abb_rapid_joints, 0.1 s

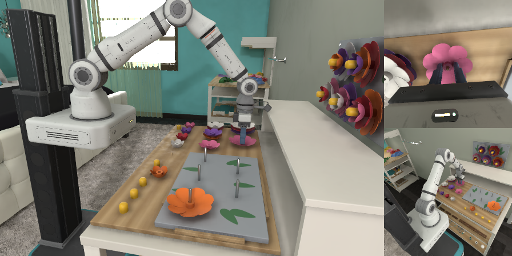R joints -11 49 89 -1 40 13, 706 119 792, -1 0 -100, -3 -100 0, 27. Torso joints 488. Base. Camera 647 -823 1148, -16 94 -32, 99 17 1
MoveAbsJ [-11.3,48.8,88.6,-0.5,40.0,13.3], vmax, fine, tool0;
g_MoveTo 26.8;
Set_torso [487.9];
Set_base [0.0,0.0,0.0];

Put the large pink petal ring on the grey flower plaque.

MoveAbsJ [-11.3,48.8,88.6,-0.8,39.6,13.4], vmax, fine, tool0;
